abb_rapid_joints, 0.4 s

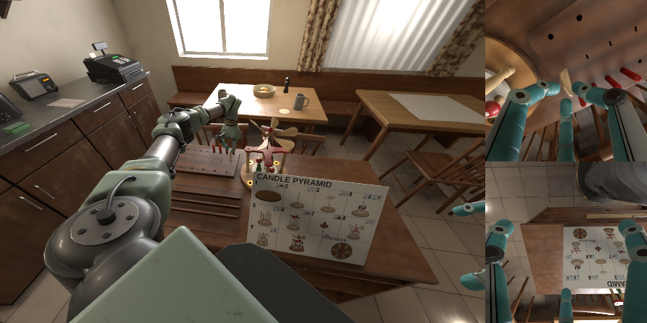R joints 105 45 -75 116 -120 137 114, 402 -205 391, 0 0 -100, 0 100 0, 142, tips 0 -82 147, 71 41 147, -71 41 147. L joints 75 52 -77 53 -134 105 89, 556 527 130, -3 6 -100, -52 85 7, 19, tips 0 18 147, 15 -9 147, -15 -9 147. Torso joints 449. Base. Head 40 44. Camera 90 54 669, 55 46 -69, 64 -77 0
T_ROB_R: MoveAbsJ [105.1,44.8,-75.0,116.3,-120.2,137.3,114.4], vmax, fine, tool0;
T_ROB_R: g_MoveTo 142.1;
T_ROB_R: Set_thumb [0.0,-81.8,146.7];
T_ROB_R: Set_index [70.7,40.8,146.7];
T_ROB_R: Set_middle [-70.7,40.8,146.7];
T_ROB_L: MoveAbsJ [75.0,51.7,-77.3,52.8,-134.3,105.2,88.9], vmax, fine, tool0;
T_ROB_L: g_MoveTo 19.5;
T_ROB_L: Set_thumb [0.0,17.6,146.9];
T_ROB_L: Set_index [15.3,-9.3,146.8];
T_ROB_L: Set_middle [-15.4,-8.8,146.6];
Set_torso [449.0];
Set_base [0.0,0.0,0.0];
Set_head [39.9,43.7];

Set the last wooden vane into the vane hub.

T_ROB_L: MoveAbsJ [70.4,49.7,-75.2,49.2,-133.0,99.3,90.0], vmax, fine, tool0;
T_ROB_L: g_MoveTo 18.9;
T_ROB_L: Set_index [14.7,-9.3,145.9];
T_ROB_L: Set_middle [-14.8,-8.8,146.7];
Set_base [0.1,-0.1,0.0];
